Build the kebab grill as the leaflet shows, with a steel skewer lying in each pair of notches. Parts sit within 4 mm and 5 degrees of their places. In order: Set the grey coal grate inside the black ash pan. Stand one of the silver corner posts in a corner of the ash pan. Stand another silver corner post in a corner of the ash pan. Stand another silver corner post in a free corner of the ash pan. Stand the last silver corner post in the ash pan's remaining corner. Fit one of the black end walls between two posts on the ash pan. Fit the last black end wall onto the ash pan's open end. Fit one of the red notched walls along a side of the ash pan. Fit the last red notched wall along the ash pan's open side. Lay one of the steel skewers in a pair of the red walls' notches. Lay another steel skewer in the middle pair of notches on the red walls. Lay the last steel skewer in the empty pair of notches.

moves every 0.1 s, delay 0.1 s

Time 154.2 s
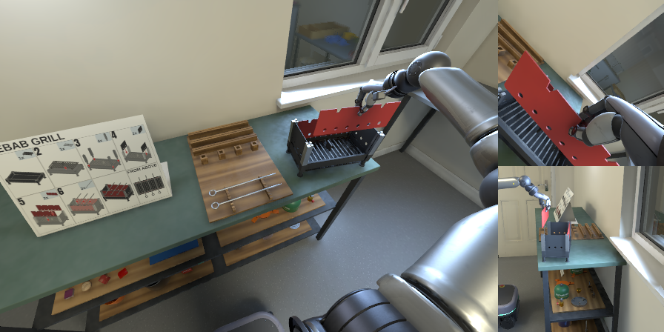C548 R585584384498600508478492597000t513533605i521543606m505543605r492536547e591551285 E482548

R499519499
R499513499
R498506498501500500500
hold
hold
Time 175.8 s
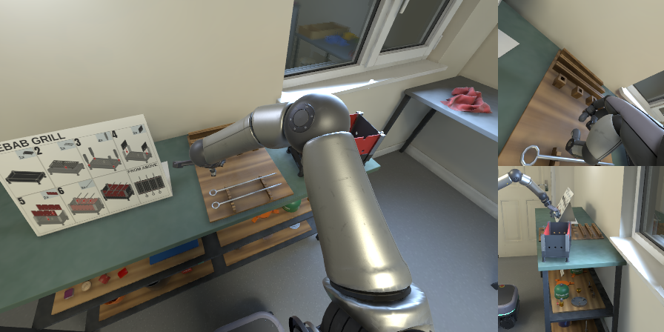C548 R471628361501600499509500600008t514525590i515554592m505536562r492534555e524541308 E482548

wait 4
R501499500
hold
R501500500
hold
hold
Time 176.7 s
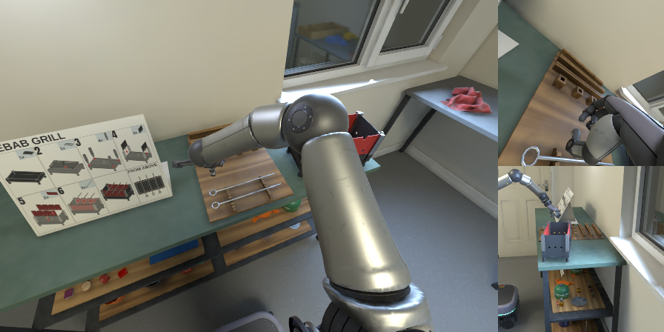C548 R470628361501600500509500600008t514525590i515554592m505536562r492534555e524541308 E482548

R500499499
hold
B499498502
B497491508
B493481516
B489470525
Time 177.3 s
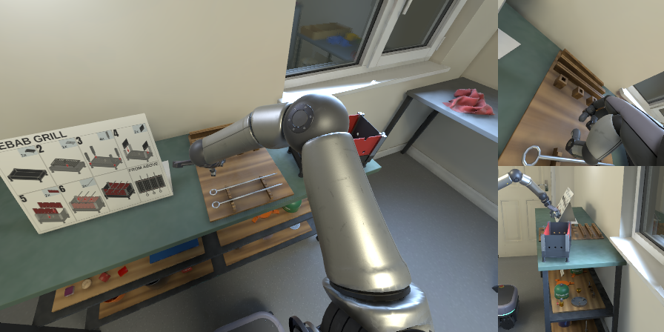C548 R471628361501600500510500600008t514525590i515554592m505536562r492534555e525541308 E482548

B486461533
B484453539
B482447545
B480443549
B479440552
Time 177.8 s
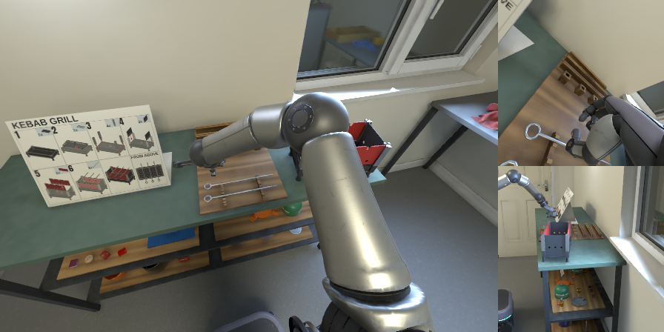C548 R471628361501600500510500600008t514525590i515554592m505536562r492534555e523541308 E482548

B479437553
B479437553
B480439552
B481443549
B483449544
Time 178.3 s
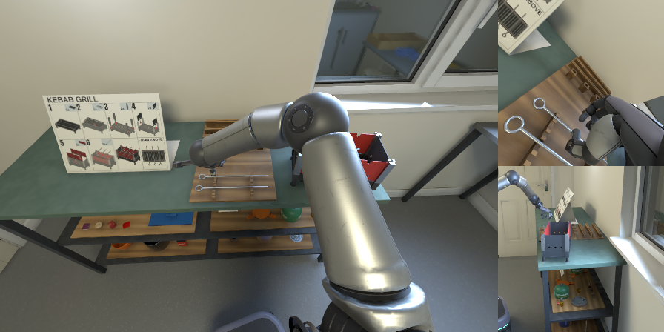C548 R470628361501600500510500600008t514525590i515554592m505536562r492534555e522541308 E482548

B485456538
B487463531
B490472524
B493482516
B497492507
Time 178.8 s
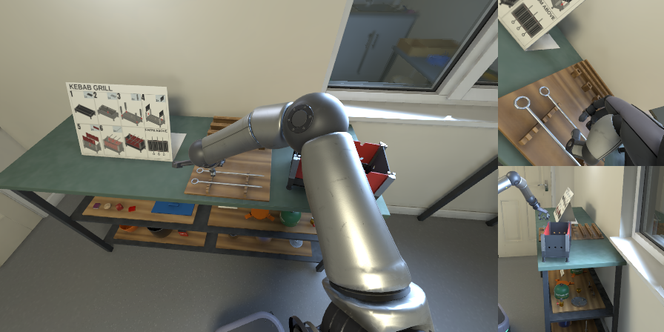C548 R470628361501600500509500600008t514525590i515554592m505536562r492534555e522541308 E482548

hold
hold
hold
hold
R503511499
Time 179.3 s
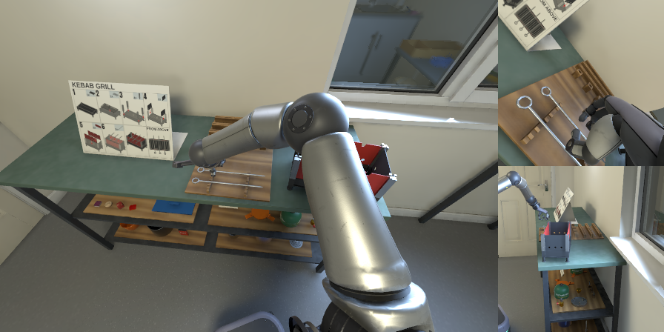C548 R471628361501600500509500600008t514525590i515554592m505536562r492534555e524541308 E482548

R504523498500501500500
R503532498
R502532499
R501523499
hold
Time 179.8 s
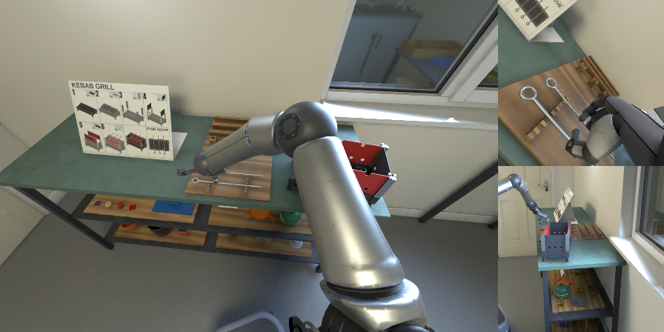C548 R472638361501600499510500599008t514525590i515554592m505536562r492534555e522545310 E482548

hold
hold
R499500499
hold
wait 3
R500506499501501501500
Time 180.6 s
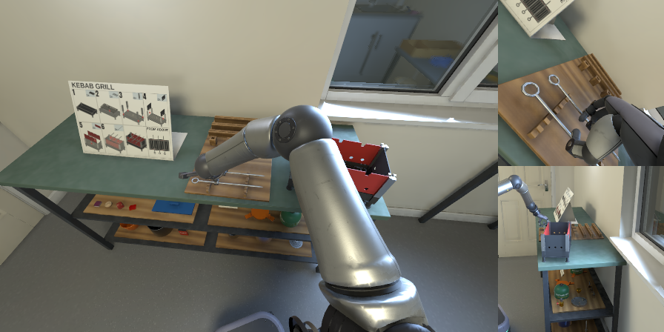C548 R472640361501600500510500599008t514525590i515554592m505536562r492534555e521547310 E482548

R499514499
R499520499e497514504
R499520499
R500514499
hold
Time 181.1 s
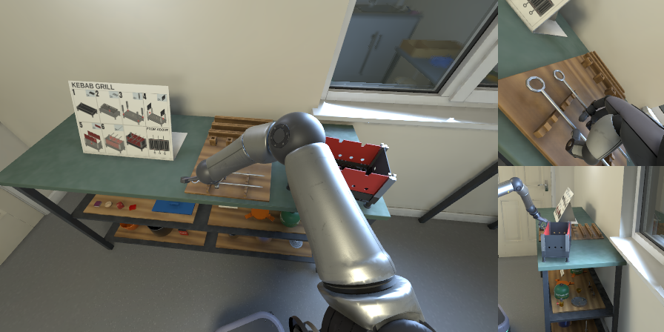C548 R472646361500600500511500599008t514525590i515554592m505536562r492534555e519551311 E482548

hold
R500500499t500504501i500496500
Ri500495500
Rt500504500i500495500
Ri501495500
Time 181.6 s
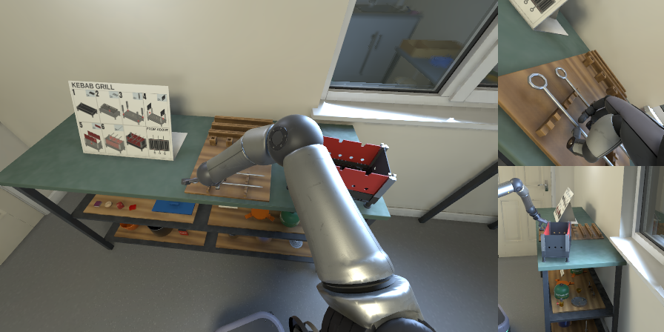C548 R472647361500600500511500599003t514528591i515550592m505536562r492534555e519552312 E482548

Rt500502500i501495500
Rt500502500i501495500
Rt500503500i500495499
Rt500500499i500499499
Rt500502498i500497498m500500499r500500499
Rt501503497i501497497m500500497r500500498
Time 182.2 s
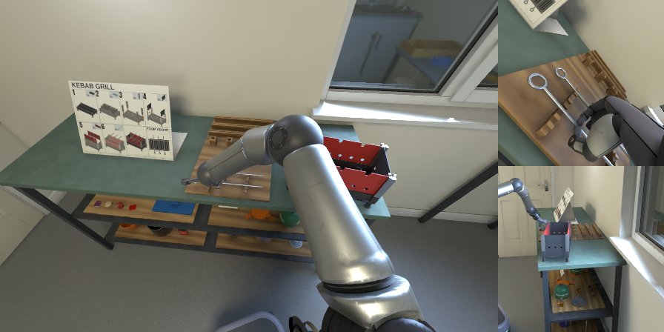C548 R472647361500600500511500599000t514530591i516545592m505536562r492534555e519552312 E482548

Rt501504498i501496498r500500497
Rt501504498i501496498m500500497
Rt501505498i501495498m500500497r500500498
Rr500500498
Rt500506498m500500497r500500498
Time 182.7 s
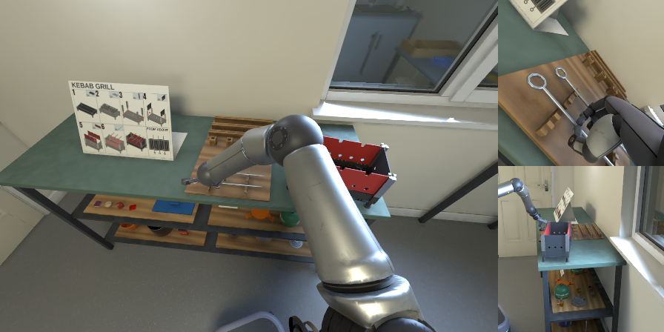C548 R472647361500600500511500599000t515530590i516544591m505537558r492534552e519552312 E482548

hold
Ri500495497m500500498r500500498
R500496499
R500490499500499499500t501506497m500501498r500501498
R500476499
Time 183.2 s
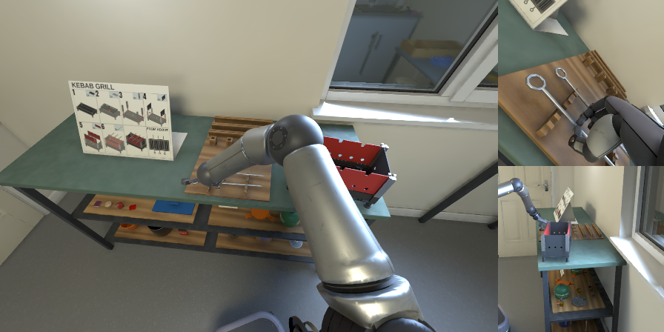C548 R472647361500600500511500599000t514531590i516544592m505537555r492534549e519552312 E482548

R499458499
R500440499e518466490
R500428499m500500499r500501499
R507423498500497500500
R516422498500492500500
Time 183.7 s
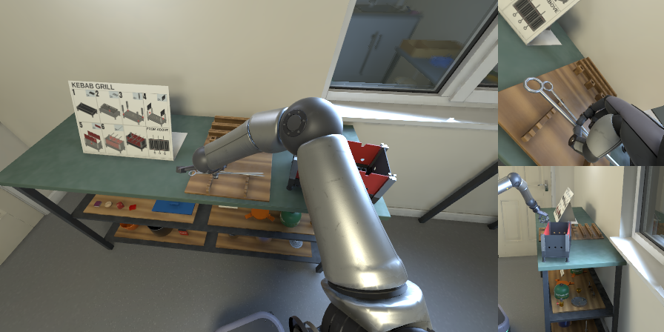C548 R472630361501600500511500599000t514531590i516544592m505538553r492535548e524542309 E482548

R529427497499485500500e557467481
R543434497499479500500
R555444497499473500500
R564453497500469500500
R570461496500465500500e594519473
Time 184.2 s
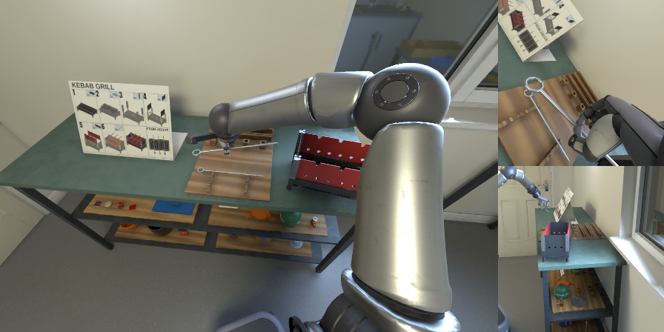C548 R485601361500600500489500599000t514531590i516544592m505538552r492536547e547529301 E482548

R573468496500463500500e590535473
R575472496500462500500e580546473
R575475497500462500500e566549474
R576475497501462500500e550547477
R576475497501462500500e535539482
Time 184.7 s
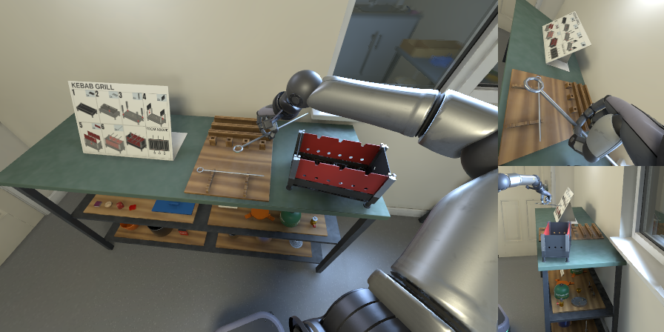C548 R514587360500600499442500582000t514531590i516544592m505538552r492536547e582541290 E482548

R576476496500462499500e522529488
R575476496500462499500
R567478497500466500500
R553482497500472500500
R536487498500481500500
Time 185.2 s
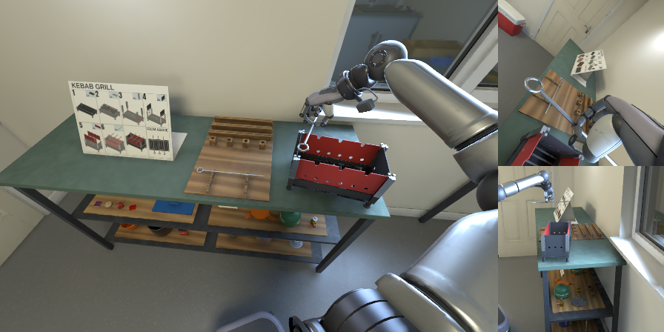C548 R545578360500600500409500542000t514531590i516544592m505538552r492536547e592553285 E482548

R519492498500489499500
hold
hold
hold
hold
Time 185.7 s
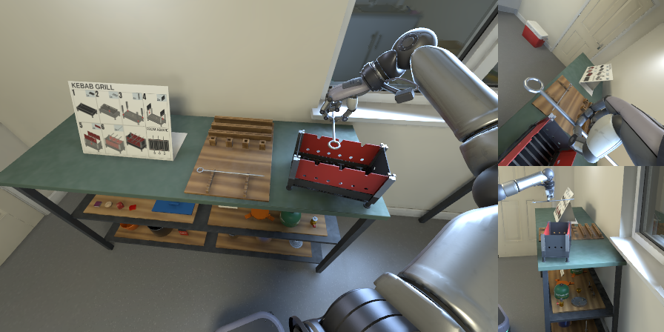C548 R555575359500600500403500526000t514531590i516544592m505538552r492536547e591552286 E482548

hold
hold
R498499499
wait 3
R500507504500501500500
R501516508
R502531515500503500500
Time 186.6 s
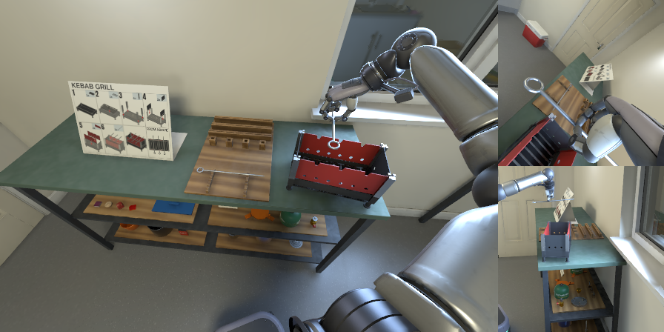C548 R555575360500600500403500526000t514531590i516544592m505538552r492536547e591552287 E482548

R503542519500503499500
R503548517500503499500
R502550512
R501551506501502500500
R501549502
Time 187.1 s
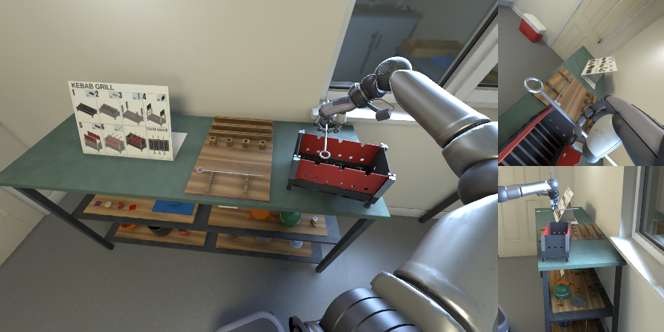C548 R556592366501600500404501529000t514531590i516544592m505538552r492536547e589555289 E482548

R500542499
R500532499500500500500
R499519499
R499509499
hold
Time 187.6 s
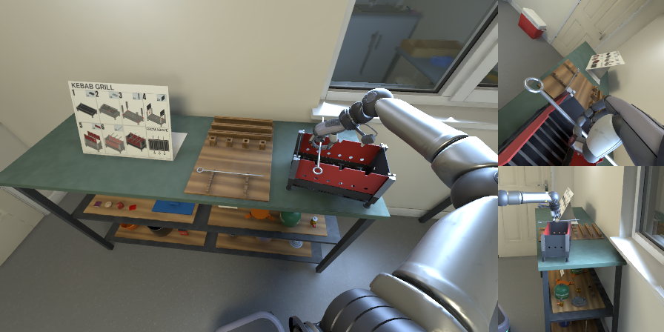C548 R556608367500600500405500530000t514531590i516544592m505538552r492536547e590560290 E482548

hold
hold
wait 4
R499503499
R499507498
R499513498
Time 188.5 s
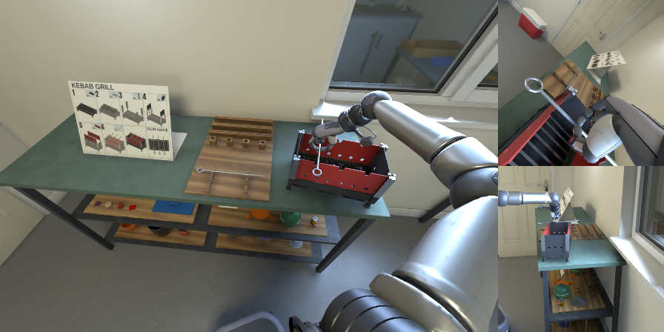C548 R556610367500600500405500530000t514531590i516544592m505538552r492536547e591560290 E482548

R499515499
R499514499
R499512499501500500500
R499507499
hold
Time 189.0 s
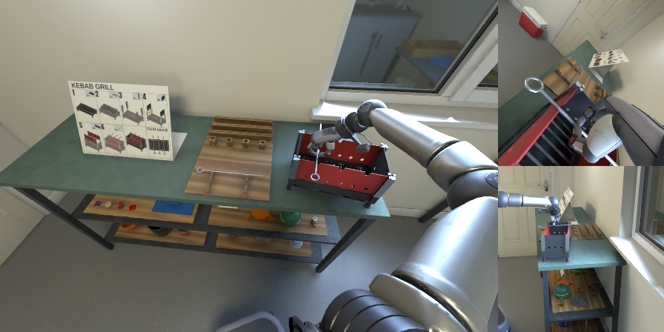C548 R556615367500600500405500530000t514531590i516544592m505538552r492536547e591561290 E482548

hold
hold
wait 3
Rt501503499i501497498
Rt499500500i500499500
Rt500498500i500502500
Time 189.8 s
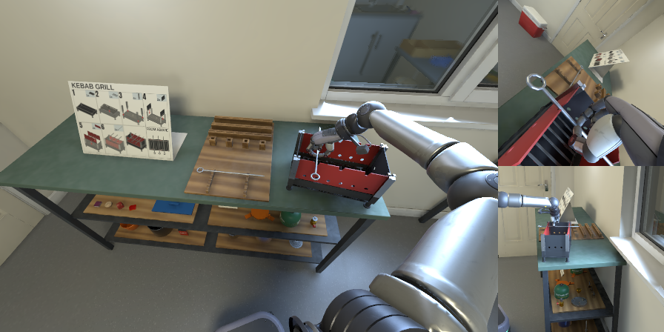C548 R556616367500600501405500530000t515530590i516544592m505538552r492536547e591562290 E482548

Rt500497500i499503500
Rt500496500i499504500
Ri499506500m500499502r500499502
Rt500499500m500500505r500499504
Rm500500506r500499505
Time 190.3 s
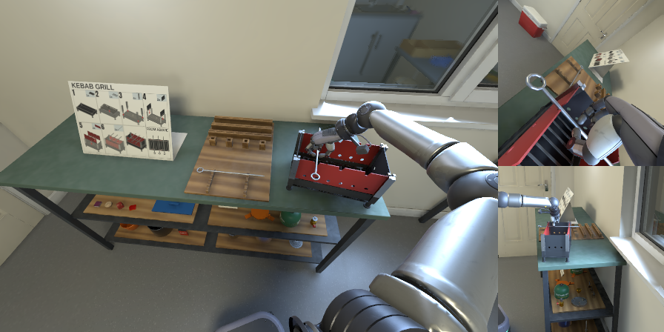C548 R556616367500600501405500530004t514526590i515550592m505537553r492535548e591562290 E482548

Rm500500505r500499505
Rm500500505r500499504
R499495499t501498500i500502499m500499503
R499487499m500500503
R496472500500501500500t500499500i500502500r500500501
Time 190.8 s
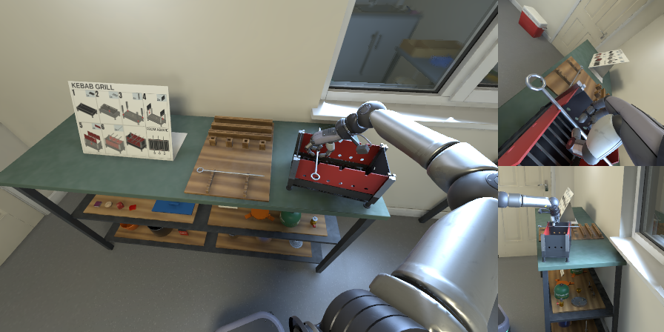C548 R556615367500600501405500530006t515526590i515553592m505536561r492533555e591562290 E482548

R491455500500504500500
R477451501500511500500e500490497
R456462503500520500500e498487498
R439479505500529500500
R428493507500534501500
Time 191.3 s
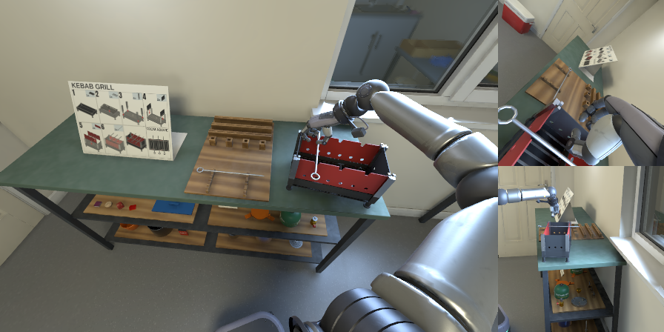C548 R547600368501600501410500544007t515525590i515554592m505537562r492533555e591558289 E482548

R424501507500536501500
R423503507500536501500
R422504506500536501500e449454522
R422505506501537501500e434452523
R423506506501537502500e420455522
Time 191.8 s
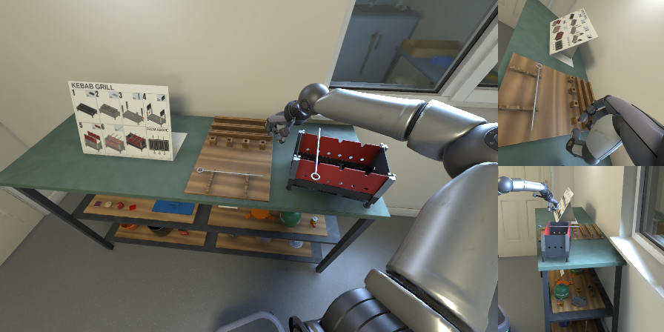C548 R517601371501600500443501582007t515525590i515554592m505537562r492533555e579544295 E482548

R423505506501537502500e410463519
R424504507501537501500e405476516
R425505507501536501500
R432504506501532501500
R444504503501526501500
